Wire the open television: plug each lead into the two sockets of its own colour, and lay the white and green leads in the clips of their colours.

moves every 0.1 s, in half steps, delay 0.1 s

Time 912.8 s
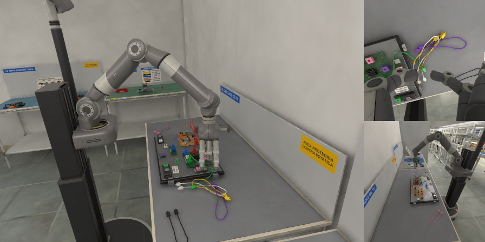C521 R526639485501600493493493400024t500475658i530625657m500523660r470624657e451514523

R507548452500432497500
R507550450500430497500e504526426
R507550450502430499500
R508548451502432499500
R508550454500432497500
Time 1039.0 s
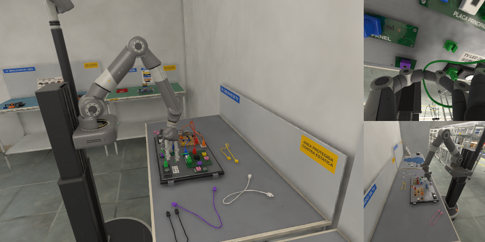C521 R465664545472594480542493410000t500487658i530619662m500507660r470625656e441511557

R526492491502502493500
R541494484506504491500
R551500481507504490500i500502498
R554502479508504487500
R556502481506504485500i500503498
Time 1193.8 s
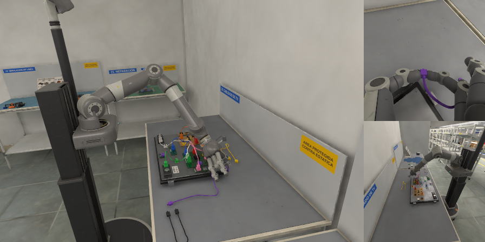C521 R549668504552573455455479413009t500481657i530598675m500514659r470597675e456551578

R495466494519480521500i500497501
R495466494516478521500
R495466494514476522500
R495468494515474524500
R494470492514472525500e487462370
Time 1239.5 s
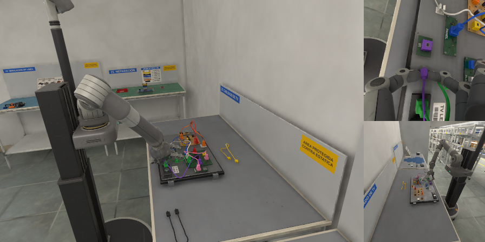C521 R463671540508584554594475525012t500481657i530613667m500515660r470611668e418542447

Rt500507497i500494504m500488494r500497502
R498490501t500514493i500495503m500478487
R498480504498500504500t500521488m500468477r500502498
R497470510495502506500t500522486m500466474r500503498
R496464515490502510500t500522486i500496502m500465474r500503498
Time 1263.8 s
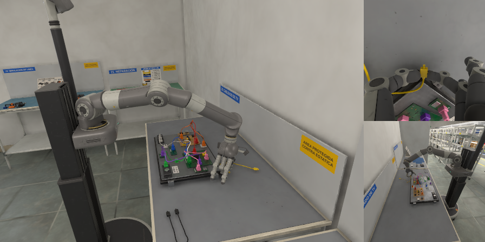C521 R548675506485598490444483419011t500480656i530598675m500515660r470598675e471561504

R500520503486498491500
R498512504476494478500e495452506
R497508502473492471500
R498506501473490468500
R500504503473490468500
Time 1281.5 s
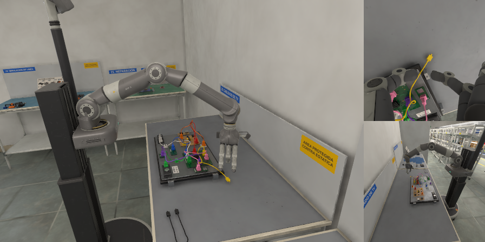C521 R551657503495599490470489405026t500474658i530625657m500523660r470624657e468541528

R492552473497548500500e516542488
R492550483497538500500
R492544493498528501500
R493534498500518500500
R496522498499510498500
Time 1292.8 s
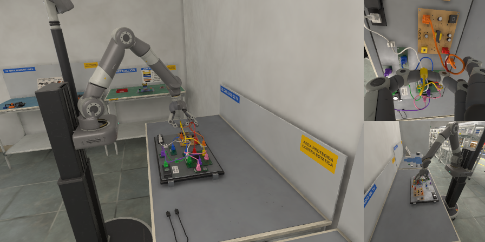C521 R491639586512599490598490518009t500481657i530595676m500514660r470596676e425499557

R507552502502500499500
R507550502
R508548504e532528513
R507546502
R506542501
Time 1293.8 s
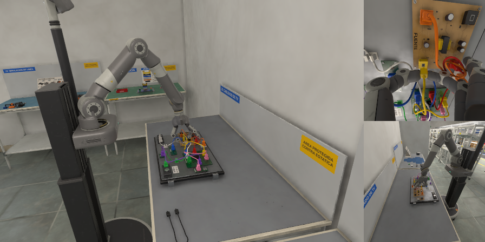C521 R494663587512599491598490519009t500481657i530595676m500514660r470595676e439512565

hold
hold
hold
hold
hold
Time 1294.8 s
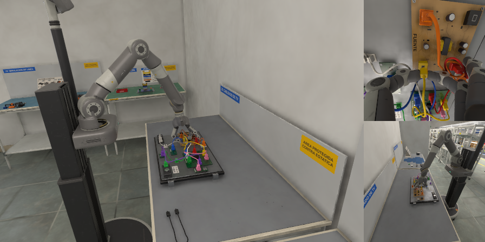C521 R494665588511599491598491519009t500481657i530595676m500514660r470595676e440514566

R499506498
R500506497
R502506499
R502506499
R502508499
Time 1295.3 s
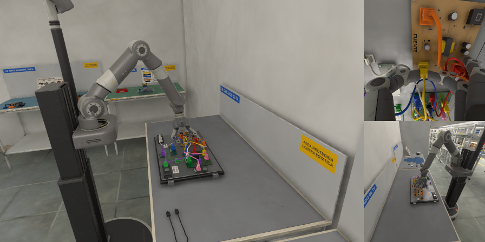C521 R494666587511599491598491519009t500481657i530595676m500514659r470595676e441515566

R502510499
R500510500
hold
hold
R502518499
R502526499
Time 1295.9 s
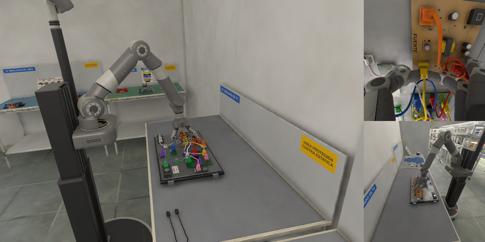C521 R494667587511599491598491519009t500482657i530595676m500514659r470595676e441515566

R502524499
hold
hold
R502512499
R502506499
R502502499
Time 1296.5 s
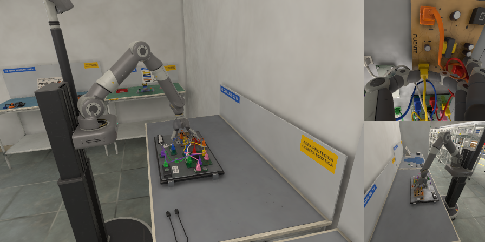C521 R494668587511599491598491519009t500482656i530595676m500514659r470595676e442516567

R500498500500500500500
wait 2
Rt500522486
Rt500516491i500507496m500474483r500507497
Rt500503498i500517491m500493495r500520489
Rt500494501i500521487m500507500
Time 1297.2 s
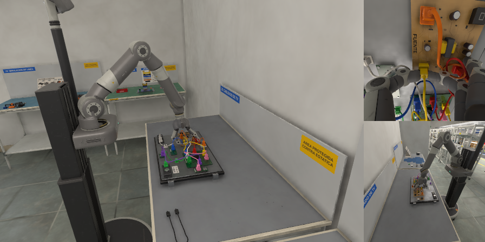C521 R494668587511599491598491519009t500482657i530596676m500514660r470596675e442516566

Rt500493501i500519487m500510500r500519487
Rt500493501i500513490m500510500r500513490
Ri500510492m500508501r500510492
R502500499t500498501m500506501
hold
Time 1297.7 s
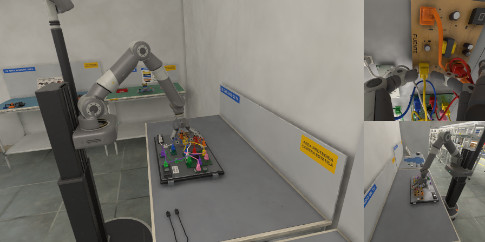C521 R494668587511599491598491519026t500475658i530622660m500524659r470623659e441516566

Rt500501500m500502501
R500500500
Rm500500501
Rm500499500
R500498500m500498500
R500486503
R498470507503500500500m500498499
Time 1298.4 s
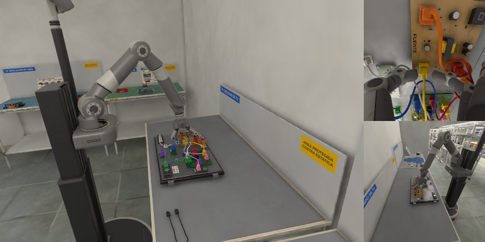C521 R494668587511599491598491519028t500475658i530624657m500526661r470624657e441516566

R499450508m500498499
R498436507504500502500
R495422504505500504500m500499500
R495412496505500504500
R495408484505500504500
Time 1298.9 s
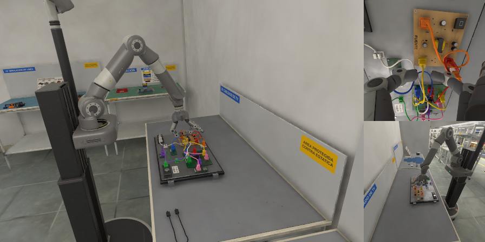C521 R493653589510599494598491519025t500475658i530624657m500523660r470624657e435507559

R492414466505498504500
R488430438505498504500
R484448412505498506500
R482466390505498506500
R484480379504498505500
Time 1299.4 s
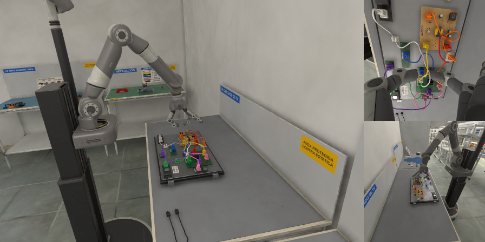C521 R490632576508600499598493520025t500475658i530624657m500523660r470624657e423494543

R485494371502498503500
R485504368501498502500
R486510365501498502500
R489512366498496501500
R487514367
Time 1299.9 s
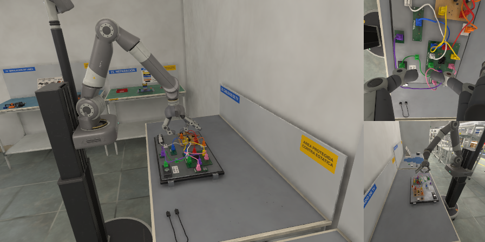C521 R486630541506600503597494522025t500475658i530624657m500523660r470624657e416489528

R487514367498498501500
R489516366500498500500
R488520368500496500500
R487528374
R488536378497496500500
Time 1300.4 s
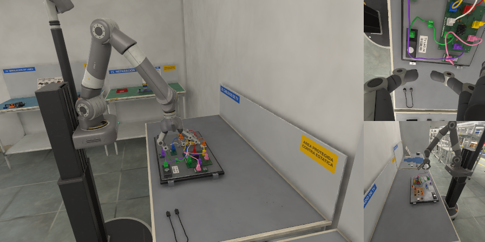C521 R482635504505600503597494525025t500475658i530624657m500523660r470624657e417490515

R486544382
R486550385497498500500
R487552387499496498500
R485554388500496500500
R486556392
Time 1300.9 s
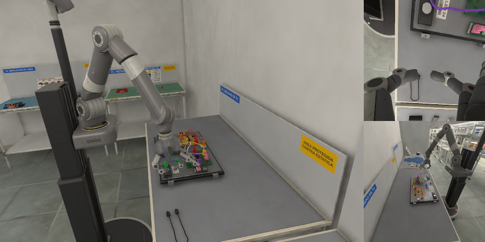C521 R478647471505600503596494529025t500475658i530624657m500523660r470624657e424498497

R489558403497498500500
R492564420
R493568438499498498500
R495564456
R498556471
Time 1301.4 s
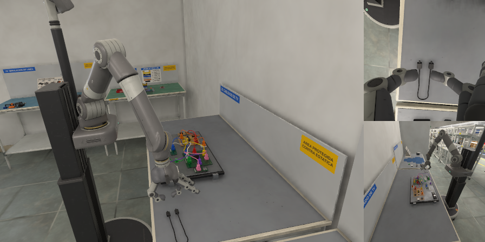C521 R475665446505600503595495531025t500475658i530624657m500523660r470624657e429513477

R499540486
R499524496
R499510498
R500502500
hold
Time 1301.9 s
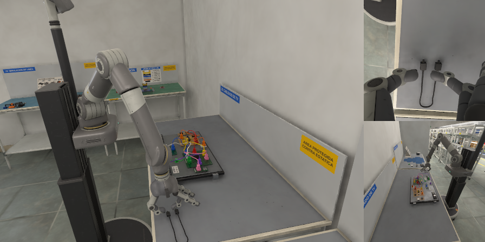C521 R475675442505600503595494531025t500475658i530624657m500523660r470624657e432521471

hold
R498512501
R497524500500502500500
R497530500
R499526498
R494516499
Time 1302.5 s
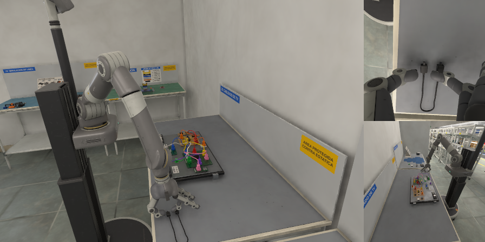C521 R474679442505600503595494530025t500475658i530624657m500523660r470624657e433524470

R489506498
R482508496
R478508494m500502502
R485510496
R494510499
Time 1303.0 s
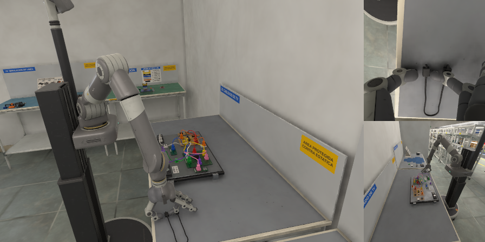C521 R471682441506600503595494530024t500475658i530624657m500522659r470624657e432525467

R498510501
R498510501t500499501
hold
hold
Rt500504501m500495500
hold
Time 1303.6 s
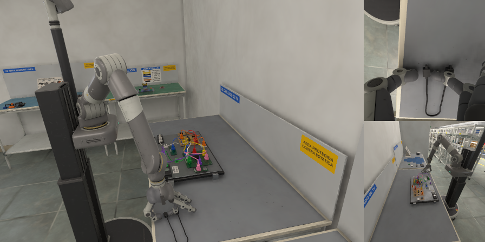C521 R471682440506600503595493530025t500475657i530624657m500524660r470624657e431525466

hold
Rt500503500m500495500
Rt500503500
hold
Rt500503500m500496500
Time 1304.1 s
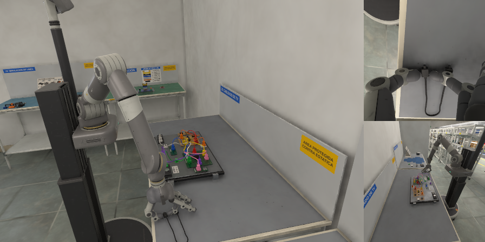C521 R471682440507600503595493530017t500480658i530624657m500520660r470624657e431525466

Rt500503500
Rt500499500m500500501
Rt500500499i500499501m500498499r500499500
Rt500502498i500495505m500494497r500496503
Rt500504497i500493506m500491496r500492507
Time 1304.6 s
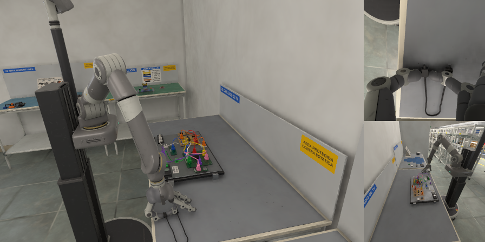C521 R471682440507600503595492530014t500482658i530624657m500519659r470624658e431525466

Rt500504498i500492507m500492498r500492506
Rt500504498i500490507m500494499r500494505
Ri500493505r500494504
Rt500505498i500494504r500493504
Ri500492505m500494498r500494504
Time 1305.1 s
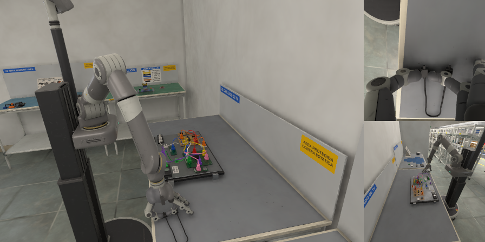C521 R470682440507600503595492530011t500482657i530611668m500517658r470612668e431525466

R498504501r500494504
R498492501r500493504
R508476504498506504500i500495503m500493498r500496502
R522458509498514504500
R542450519500528503500t500505498i500497502r500497501
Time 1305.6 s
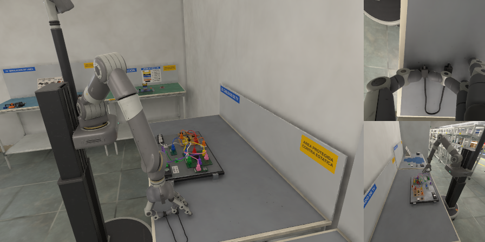C521 R471680440506600503596493528011t500483657i530604672m500517659r470603673e431523468

R565448526501546502500
R581454534500558500500m500492497r500495502
R591462541498566501500r500495502
R594474544498570501500i500501499r500495502
R593484547500570500500
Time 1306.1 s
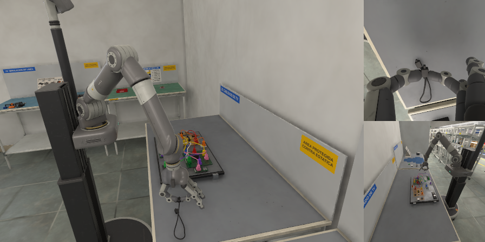C521 R489667448506600500598494483011t500483657i530601674m500517659r470598675e441518486

R592490548500570500500
R592492548499572498500i500498501
R591496551497570500500
R590496552497570500500
R585498559496572498500
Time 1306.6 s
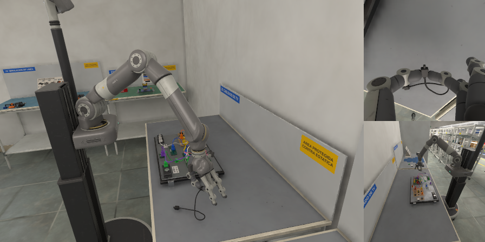C521 R515663461504600495565494424011t500483657i530601674m500517659r470595676e457525508

R577500565496570498500
R570504575494570499500
R564506582493570498500
R560510585492568499500
R553512583493566500500
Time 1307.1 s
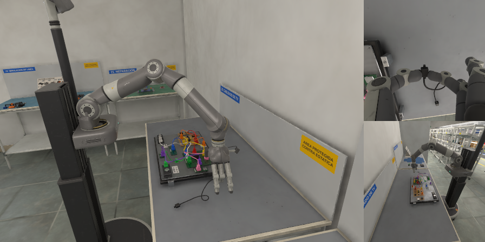C521 R536664480499600490502490401011t500483657i530600675m500517659r470595676e467540531

R546516581496560501500
R537522575496552501500
R526526563496542501500
R515528546496528501500
R507526530498516501500
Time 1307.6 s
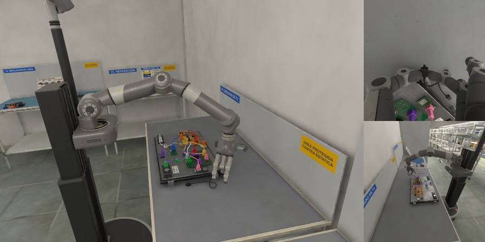C521 R548669502491599487451484414011t500483657i530600675m500517659r470595676e471558545

R502522513500508500500
R502512503
R500506500
hold
hold
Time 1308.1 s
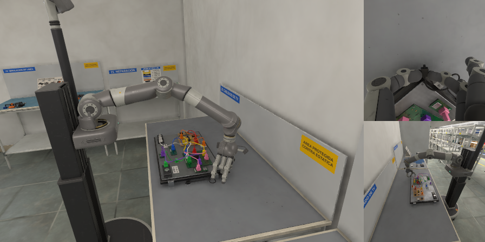C521 R549674506490599486444483419011t500483657i530600675m500517659r470595676e472564547

hold
R500508500507502510500
R500518500510504517500
R500524497502502509500
R500522500489498496500
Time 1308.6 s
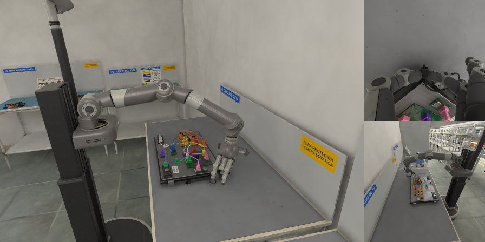C521 R549675506483598491444483419011t500483657i530600675m500517659r470595676e474569541

R498514507478494481500
R498510507474492472500
R496510505474492469500t500505498i500499500m500491496
R496508505473492468500
R496504505472490466500
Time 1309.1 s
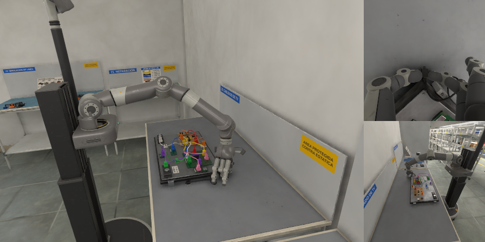C521 R549679505501596473445478420011t500483657i530599675m500518660r470595676e470564557

R496502505473490465500i500497501
R498502504476490465500
R498502504476490465500
R498502504473490465500
R498502504475492467500
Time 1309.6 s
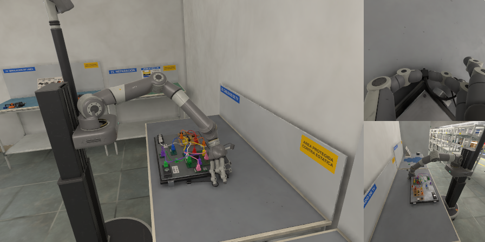C521 R550679505533582454445477420011t500483657i530596676m500518660r470595676e460563578

R498502501481492472500
R498502501487494480500
R498502501493498488500
hold
hold
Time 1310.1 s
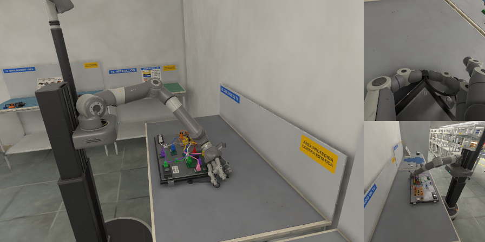C521 R550679505551566445445476420011t500483657i530596676m500518660r470596675e452573590

hold
R501490502
R503472498503500500500
R503452488510500507500
R502438476518502517500
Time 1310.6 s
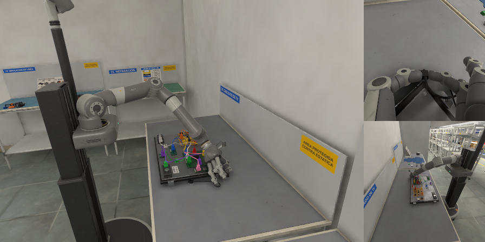C521 R551676505551566445445476420011t500483657i530596676m500518660r470595676e452570590

R500432467525502523500
R497432467529500528500e525378388
R494426462531492531500e515390378
R486418458531480534500e505394364
R478408454529470535500e493402362
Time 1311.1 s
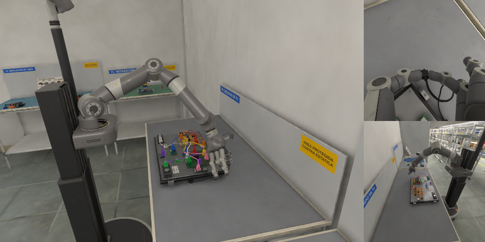C521 R549659497535586462450483415011t500483657i530596676m500518660r470595676e459539564

R471404455524460535500e484420376
R470406460519452531500
R472414466513446528500
R477422473508442524500
R481432482503436520500
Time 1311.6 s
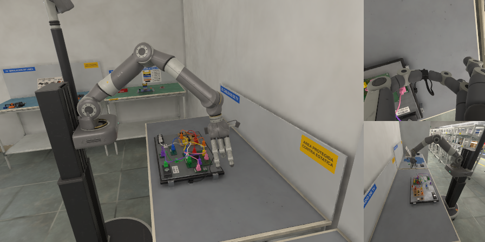C521 R542635487516598490492491401011t500483657i530596676m500518660r470595676e454519534

R484442489500432517500
R488448494500428513500
R489452496497426510500
R491450494496428508500
R489452496496428508500
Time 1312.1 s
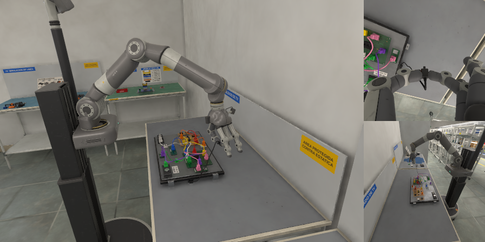C521 R537619484507600496556493417011t500483657i530596676m500517660r470595676e449512524

R490452497495426506500
R490454497494426505500
R489452498494428505500
R490454500494430505500
R492458499492436503500t500506497i500499501m500492496
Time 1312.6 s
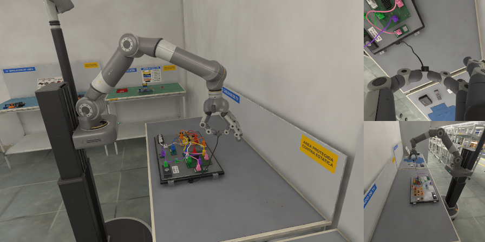C521 R534606484504600495596494474009t500484657i530596676m500516659r470595676e443506519

R492466499493448500500
R494476499496464501500
R497486500498480501500t500504499i500499500m500495499
Rt500499503i500522486m500502504r500523487
Rt500501503i500530480m500500504r500530481
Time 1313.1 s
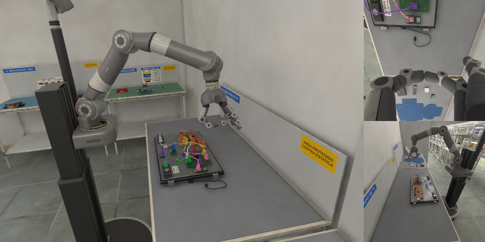C521 R533598483506599492598495517000t500488655i530595677m500509656r470595676e438502518

R498500501500500500500t500502502m500498503
Rt500499500m500501500
Rt500503498i500502499m500496498r500502498
R498508497500496500500i500497502m500496497
R487534490503486500500t500498499i500498502m500501499
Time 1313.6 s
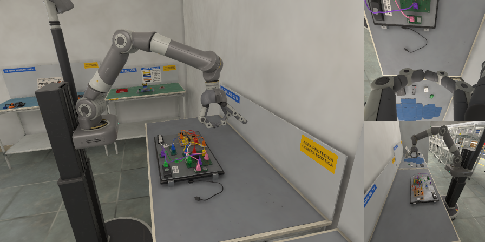C521 R533598483506599492598495518000t500488658i530624657m500510660r470624658e438502518

R478560481503478500500t500490500i500501499m500510500r500501499
R472578473503470500500t500486501i500503497m500514501r500502498
R468588471504464499500t500488501
R465594471506464501500
R464596469506464501500
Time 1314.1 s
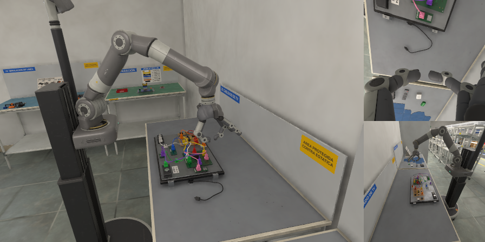C521 R526617477507600497590495544021t500477658i530624657m500521660r470624657e439505510

R464596469504462502500
R464596469504462502500
R465596471504464502500
R468594471503464500500
R471590475503466500500
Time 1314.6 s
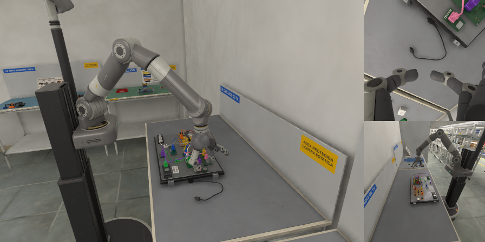C521 R517642470505600503571495570025t500475658i530624657m500523660r470625657e442511498

R473588478501470502500
R480582483500476500500
R483574488500480500500
R487562490500486500500
R494548495500492500500
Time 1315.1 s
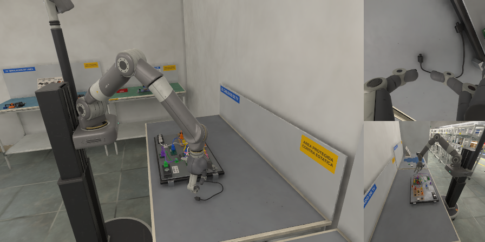C521 R510666464503600505549494587025t500475658i530624657m500523660r470625657e447523487

R496532498499496498500
R497516500499498498500
R499506498
R500502500
hold
